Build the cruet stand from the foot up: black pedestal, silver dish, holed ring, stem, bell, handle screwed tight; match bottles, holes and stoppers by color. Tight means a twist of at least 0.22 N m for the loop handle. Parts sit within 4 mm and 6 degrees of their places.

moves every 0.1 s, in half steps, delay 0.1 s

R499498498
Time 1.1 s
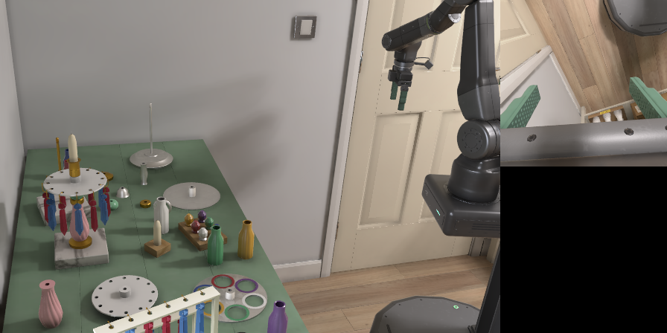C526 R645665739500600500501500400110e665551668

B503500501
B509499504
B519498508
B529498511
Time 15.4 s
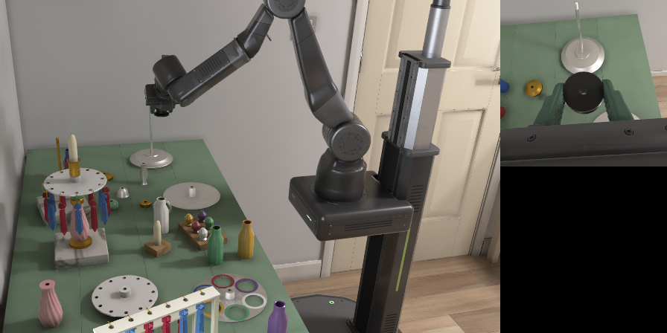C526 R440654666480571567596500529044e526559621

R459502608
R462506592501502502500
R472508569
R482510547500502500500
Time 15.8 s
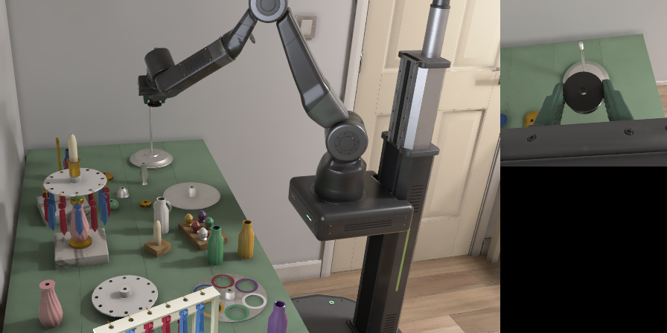C526 R433656687481571568596500527044e518564630

R492508523
R496506507
R500502500
hold
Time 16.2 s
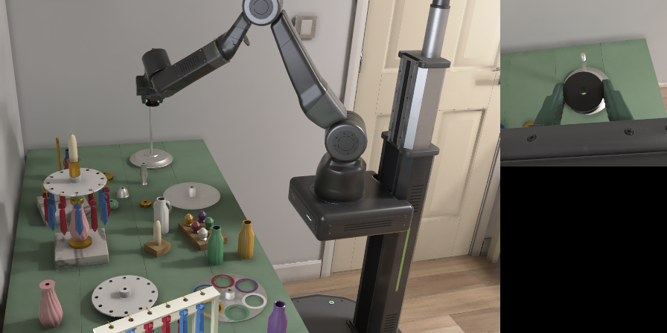C526 R431658690481571568596500527044e516566632

hold
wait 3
R505498494
hold
hold
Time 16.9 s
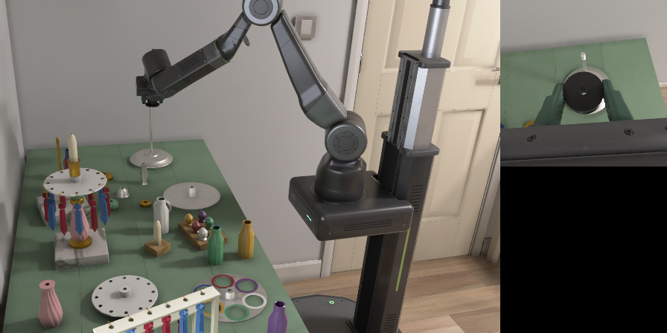C526 R431658690481571568596500527044e516565632

hold
R500500506
R499500517
R494502535
R489502549
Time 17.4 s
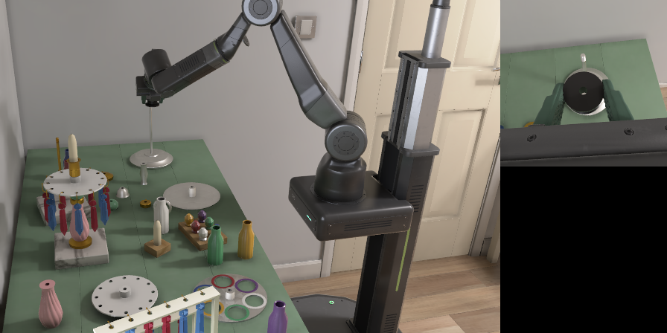C526 R431658692481571568596500527044e515566634

R485504556
R486504558
R489508547
R493510533
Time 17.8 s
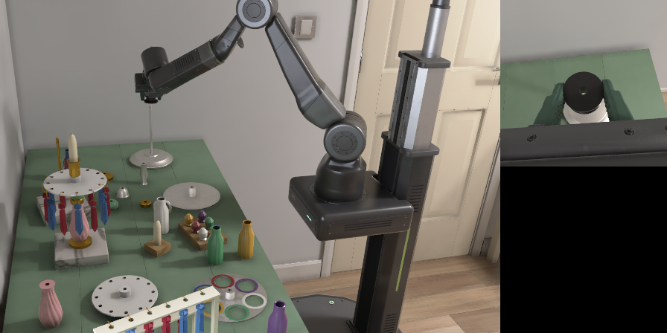C526 R427660705482571568596500527044e511570639

R499510517
R502512506
R501512498
R501510498
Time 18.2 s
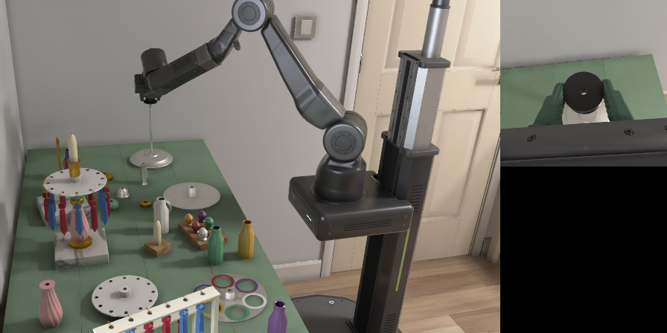C526 R426663708481571568596500527044e509572641

R501506498
R502502499
hold
hold
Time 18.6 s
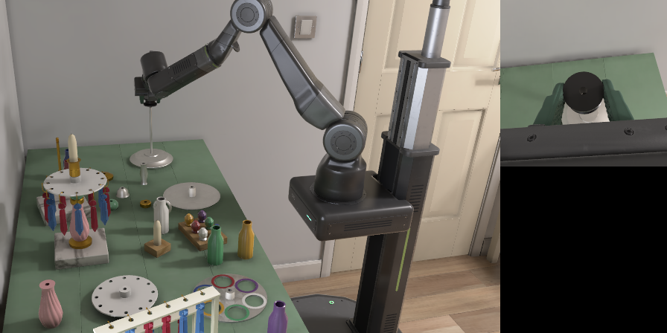C526 R426664708481571568596500527044e509573641

R504510499
R504526499
R502550499
R501566498
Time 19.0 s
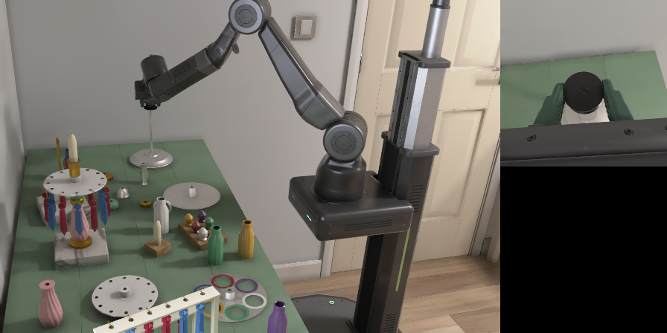C526 R426670708481571568596500527044e506575642

R501580498
R502584499
R502586499
R502584499
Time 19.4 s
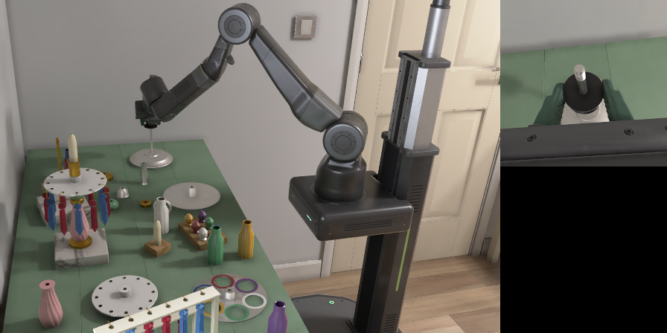C526 R426689708481571568596500527044e499584645

R504584499
R503578497
R503564497
R502546499
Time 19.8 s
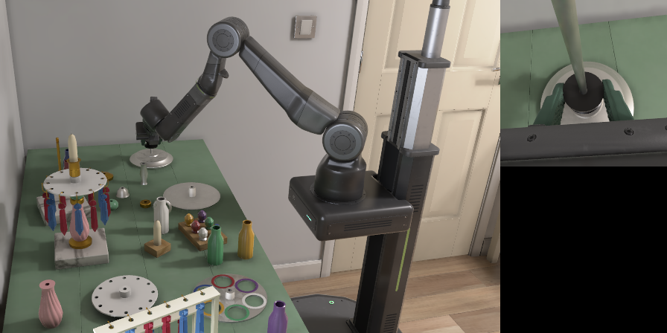C526 R426706708481571568596500527044e492594648

R502526499
R502510499
R502502499
hold
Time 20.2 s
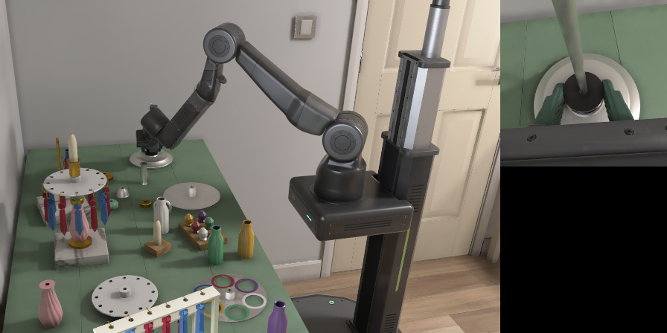C526 R426709708481571568596500527044e491597649

hold
R504502499500500500522
hold
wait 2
R502498499
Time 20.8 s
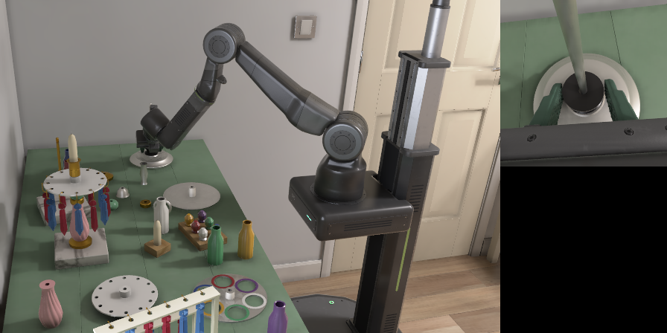C526 R426710708481571568596499527066e491597649

hold
hold
hold
R503490495
R505480490
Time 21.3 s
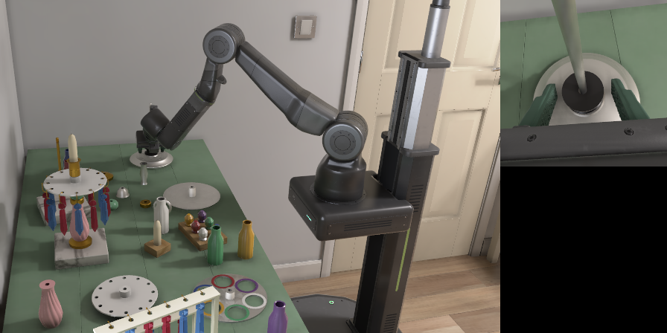C526 R427709708481571568596500527066e491597649

R512472478
R522466462
R536464439
R552468420500500500480
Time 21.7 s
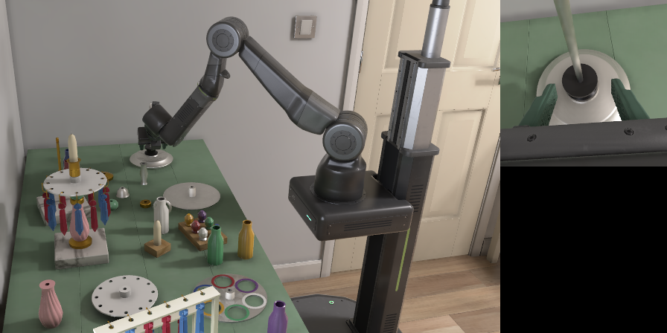C526 R431703700481571568596500527066e495589644

R566476404498500501500
R575482393
R578486388
R579488385
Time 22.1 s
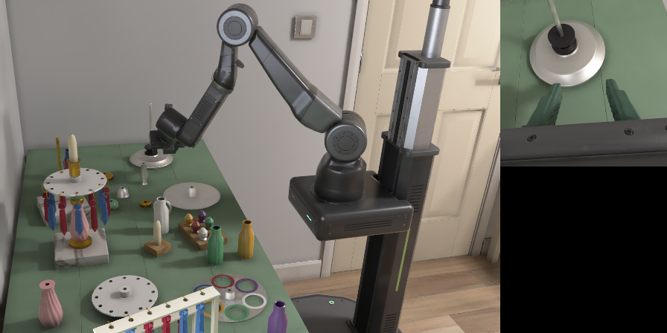C526 R446699678481571568596500527046e501578631

R579488387
R578490388498500499500
R573494395
R565502408
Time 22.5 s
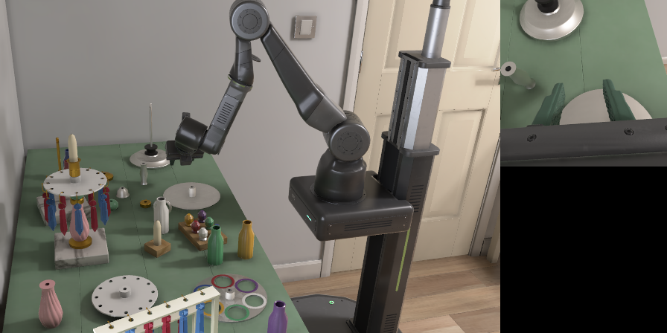C526 R462697654480572567596500528046e509571615

R550510429
R536516452
R519516473
R507514490
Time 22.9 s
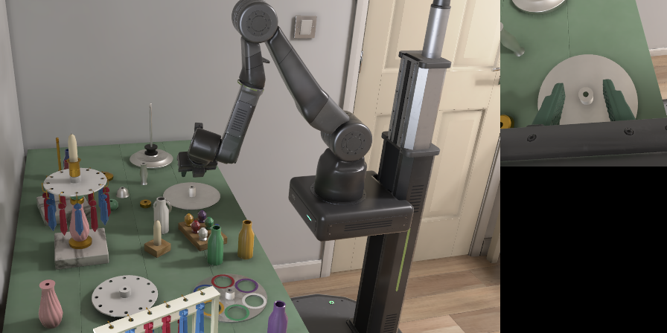C526 R470699642481572567596500527046e510572606

R502508499
hold
R502500501
R502500499
hold
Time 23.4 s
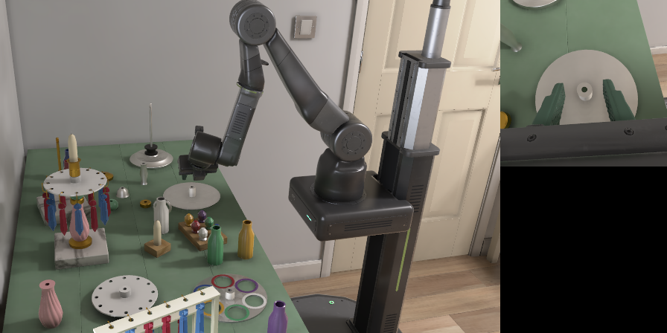C526 R470701642481572567596500527046e509573606

hold
hold
R501500502
hold
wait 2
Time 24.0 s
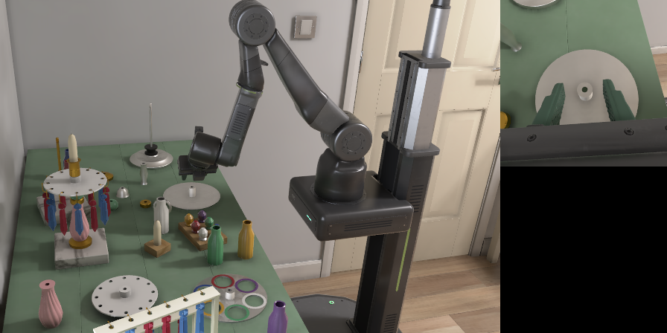C526 R470701642481572567596500527046e509573606

R502506506
R499518511
R496534516
R495546518
R498550515
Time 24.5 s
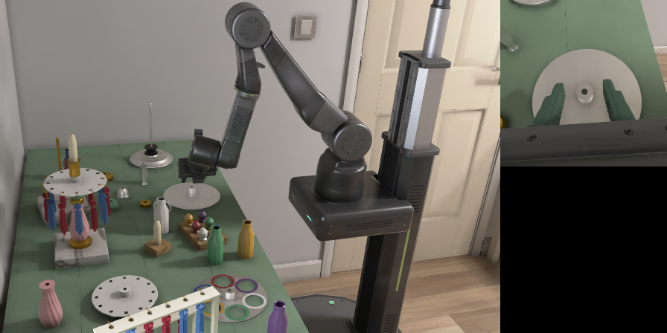C526 R469706645481572567596500527046e502578608

R500546508
R502532501
R502518499
hold
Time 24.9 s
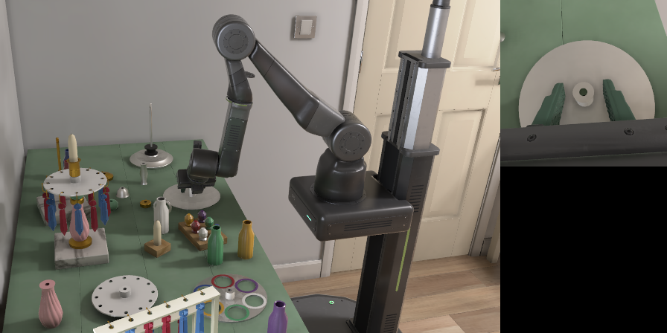C526 R468715646481572567596500527046e497585609

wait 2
R502498499500500500460
R502500499500500500460
R502500499500500500460
hold
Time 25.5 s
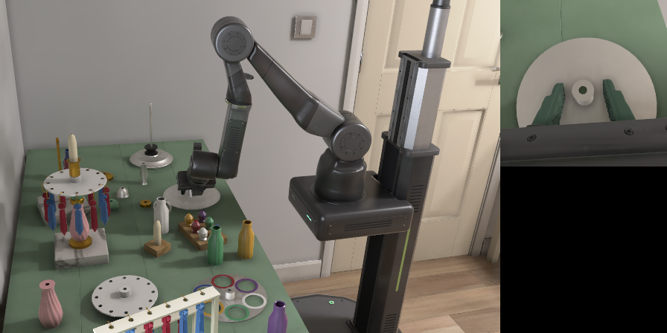C526 R468716646481572567596500527046e497585609

R502498501500500500460
R502498501500500500477
hold
hold
hold
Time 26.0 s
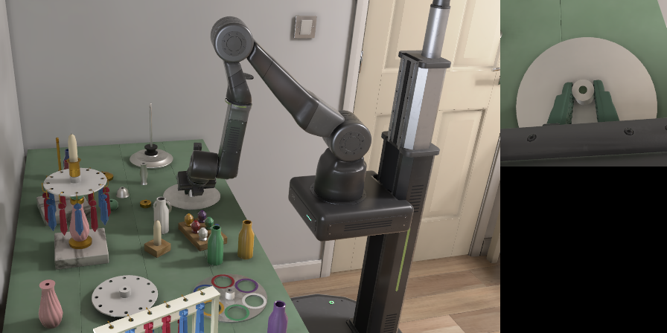C526 R469716646481572567596500527024e497585609

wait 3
R500490500
R501480502
R497464511
R495446524
R489426541
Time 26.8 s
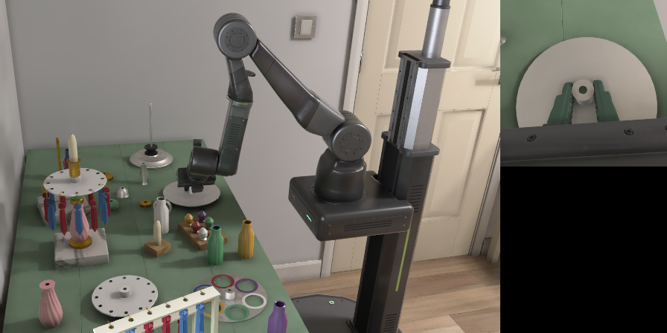C526 R468710648481572567596500527024e501579612

R483412555
R477404569
R475400578
R474398583
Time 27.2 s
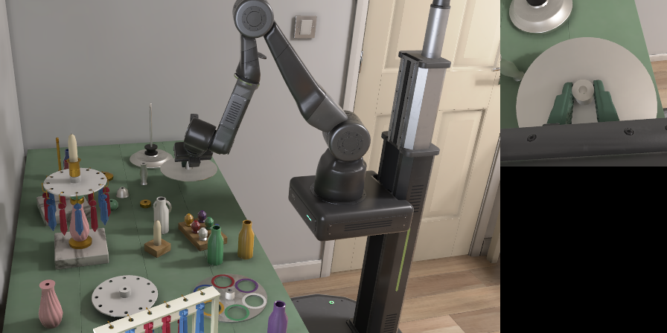C526 R463692661481572567596500527024e515566622

R474398583
R474398581
R473398579
R476410574
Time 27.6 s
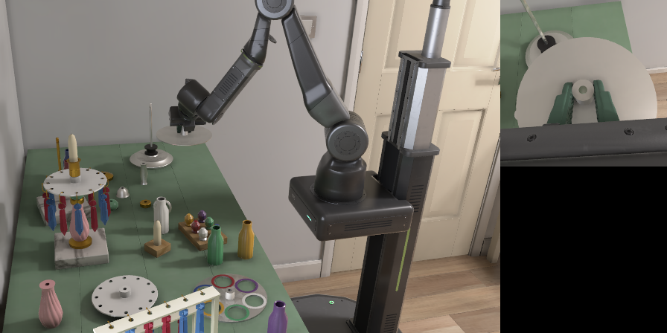C526 R457670679481572566596500527024e527558629

R479426564
R485450548
R491468532
R496486516
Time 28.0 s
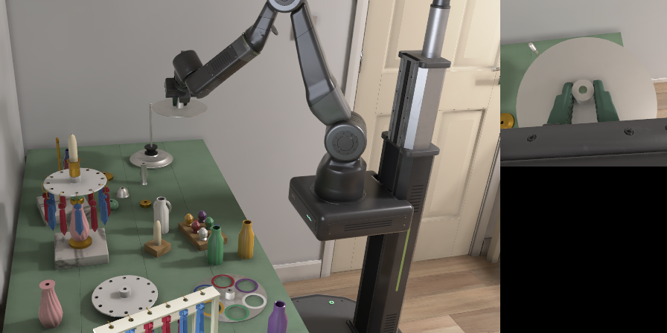C526 R453657692481572567596500527024e531556633

R499498504
hold
hold
hold
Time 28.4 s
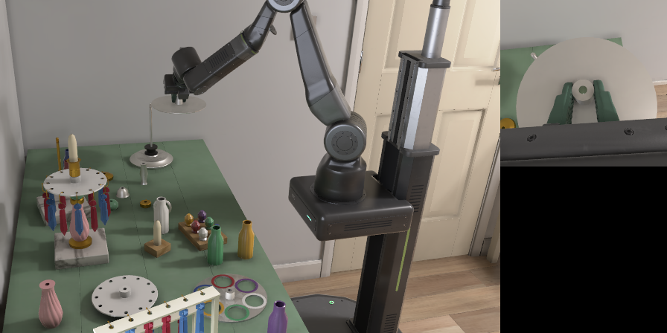C526 R452657693481572567596500527024e530557633

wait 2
R503498497
hold
R503496497
R504496499
hold
R502496499
R495496504
R486498508
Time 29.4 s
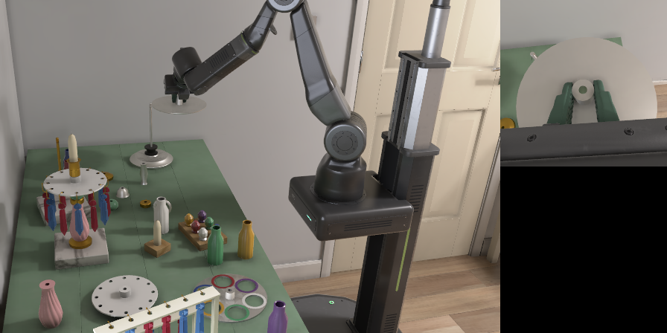C526 R452656693481572567596500527024e530557633

R470500517
R455502526
R443502531
R437502535
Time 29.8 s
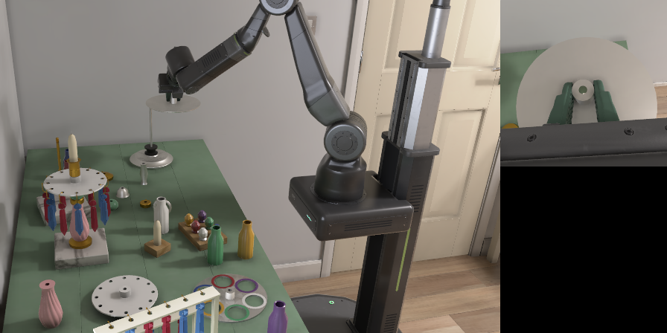C526 R444657698482572567596500527024e523561636

R435500536
R441502534
R453504526
R466506518
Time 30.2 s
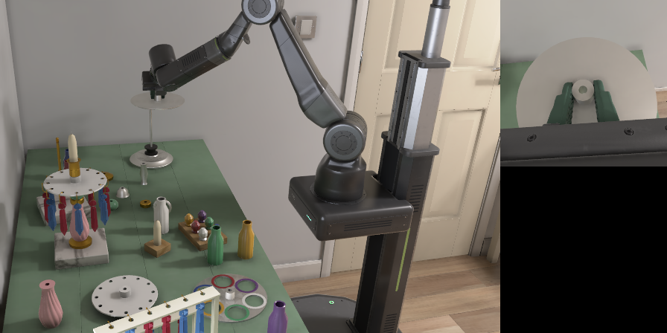C526 R431659706482572567596500527024e513569640

R482508509
R494510502
R499510498
R501508498
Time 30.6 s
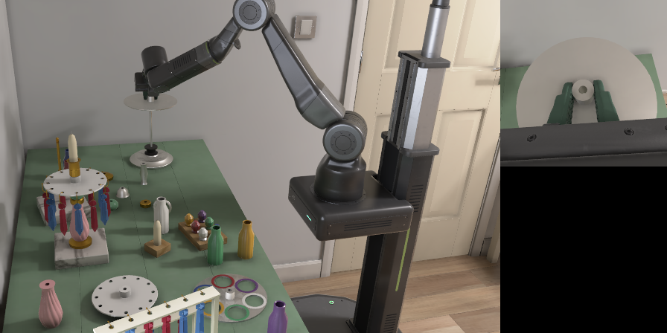C526 R427661708481572567596500527024e510572641

R502506499
R504502499
hold
hold
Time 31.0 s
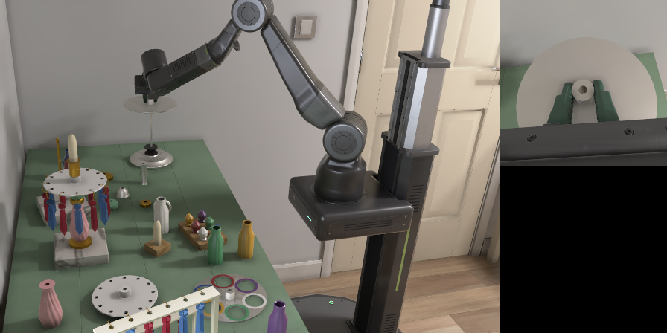C526 R427663708481572567596500527024e510572641

hold
R501510498
R502528499
R504554499
R504572499
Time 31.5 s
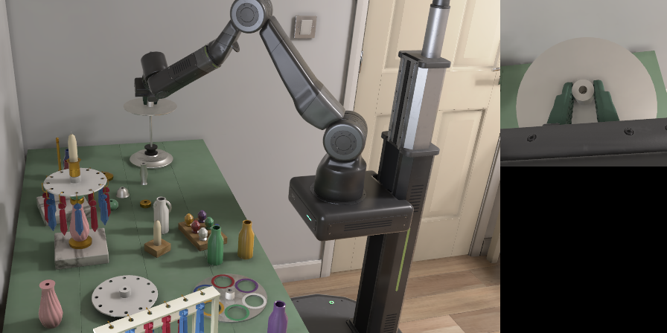C526 R427668708481572567596500527024e507575642

R501582498
R502588499
R504588499
R504584499
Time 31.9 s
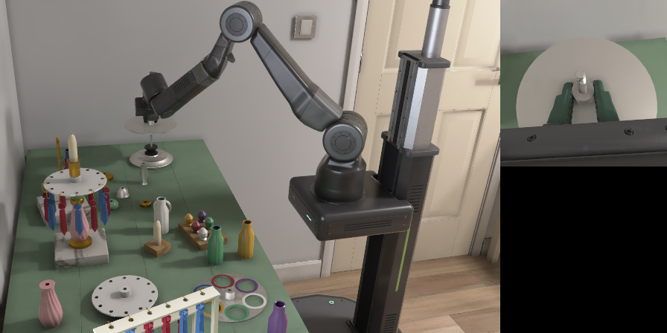C526 R426687708481572567596500527024e499584646

R503570497
R503552497
R503530497
R502512499
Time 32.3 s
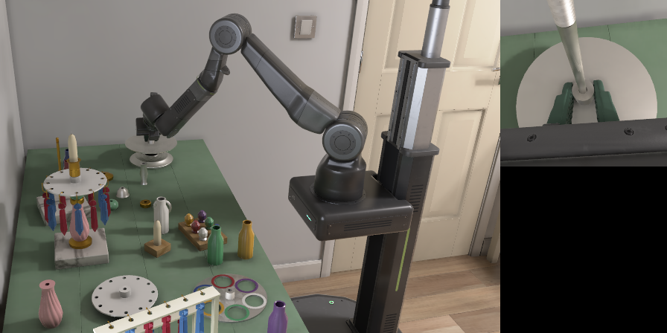C526 R427701708481572567596500527024e494591648

hold
R502500499
hold
hold
R502502499500500500522
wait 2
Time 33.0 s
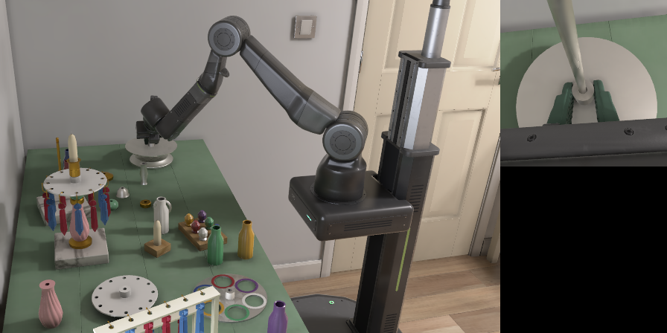C526 R427702708481572567596500527024e494591648

hold
R502498499
hold
hold
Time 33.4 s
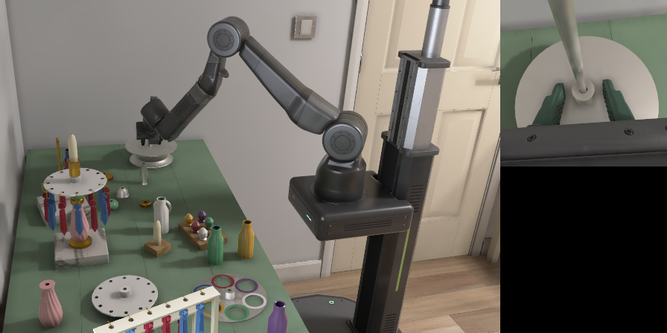C526 R427702708481572567596500527046e494592648

hold
R503490497
R504480491
R508470479
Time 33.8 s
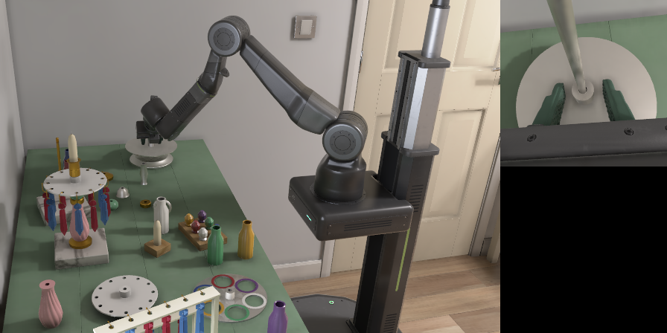C526 R427700707481572567596500527046e495590647

R515462464500502500500
R525456443
R533456421498504499500
R542462400498504499500
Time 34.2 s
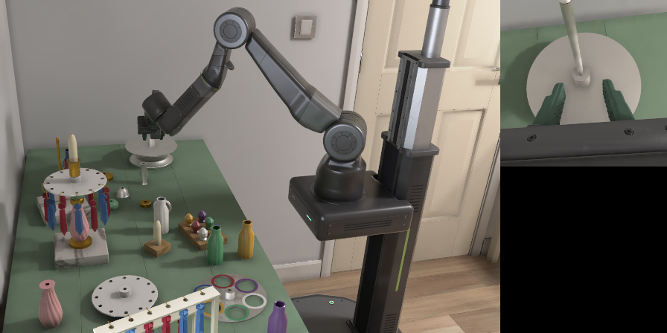C526 R431692696482572567597500526046e500582639

R548470388498504499500
R552480380498506499500
R553486376496506499500
R553492374496506499500
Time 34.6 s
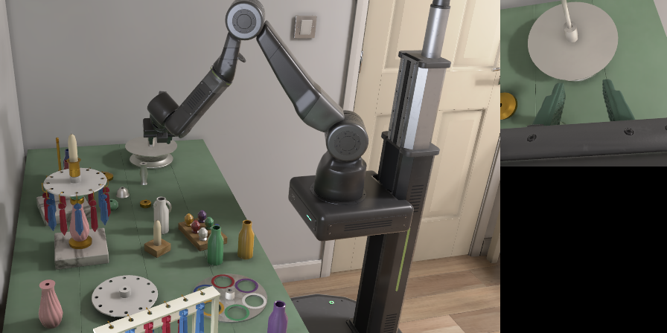C526 R442687670485574566597500523046e506573624

R555496375496506499500
R555500375498506499500
R553500374498506499500
R553500374496506499500
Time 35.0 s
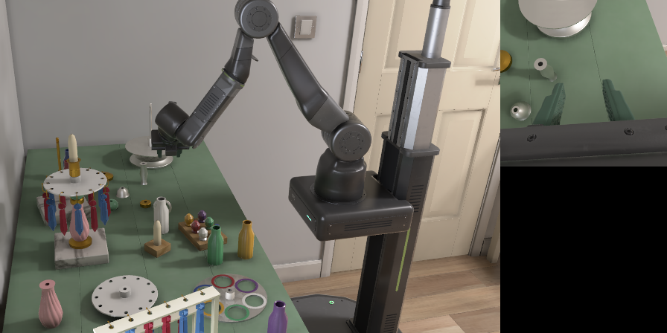C526 R453687643487575565598500519046e513569608

R553500374496506499500
R553500374496506499500
R553500374496506499500
R553500374496506499500
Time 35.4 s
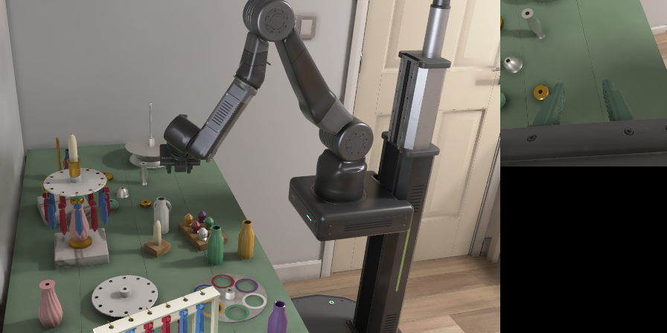C526 R464687616490577563599501515046e521567593

R553500374498506499500
R553500374497506497500
R553500374495506497500
R553500374496506499500
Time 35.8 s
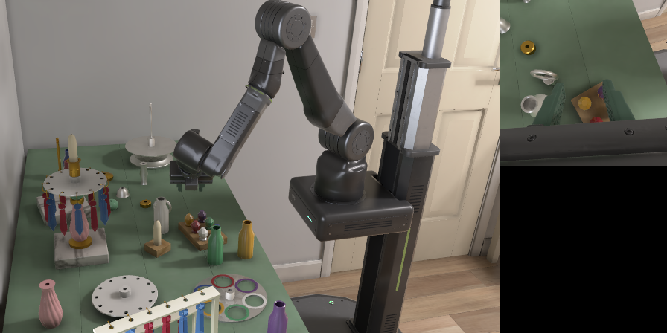C526 R475687589493578562599500511046e529568578

R553502374496506499500
R553502374496504499500
R553502376496504499500
R553506376496506499500
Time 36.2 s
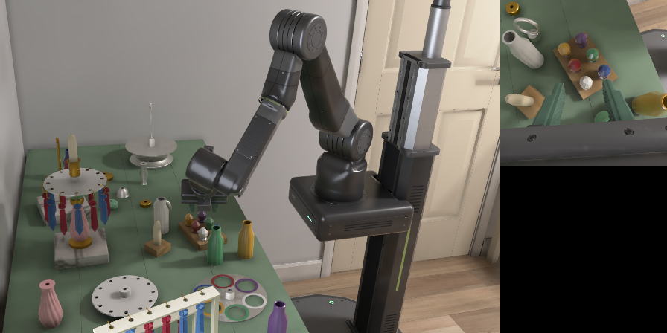C526 R487687562495579561600500508046e537572565

R551514377496506499500
R550524379496506499500
R549532382496506499500
R544540393496506499500
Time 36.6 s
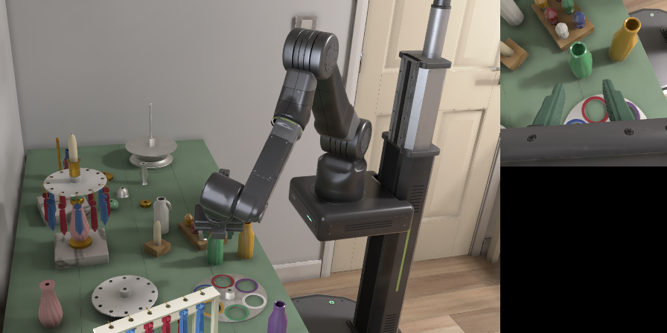C526 R497692536498581559600500504046e543580552

R539546407
R530546431498504499500
R521540452
R510530476
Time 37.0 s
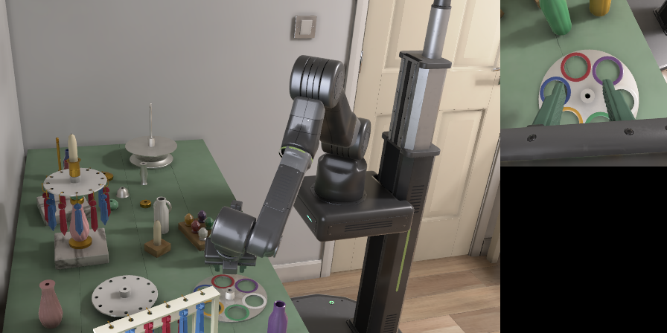C526 R504701520500581558600500501046e545591541

R504518493498500501500
R502508499
hold
hold
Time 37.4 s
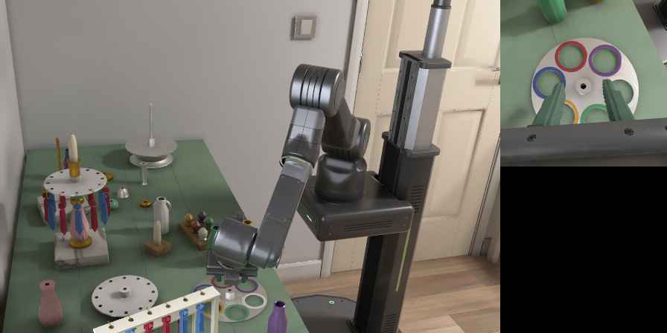C526 R504704519499582558600500501046e545593540

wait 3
R500498506
hold
hold
R501498502
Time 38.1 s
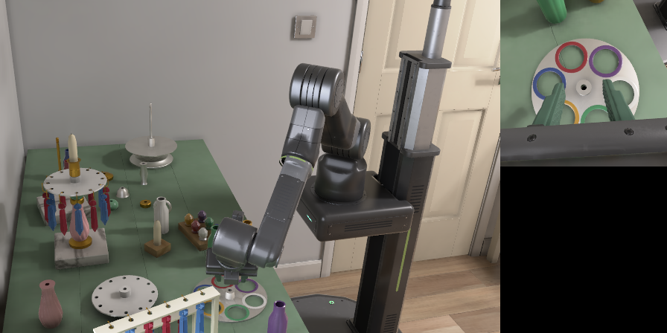C526 R504704519499582558600500501046e545593540

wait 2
R500506506
R501514510
R500528515
R500540515
R500542513
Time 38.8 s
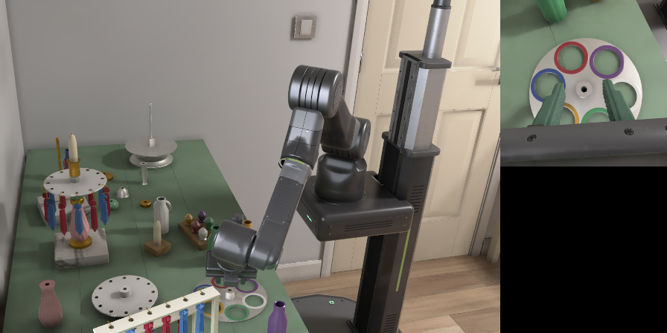C526 R504709521499582558600500501046e544596539

R501536510
R502524506
R501514502
hold
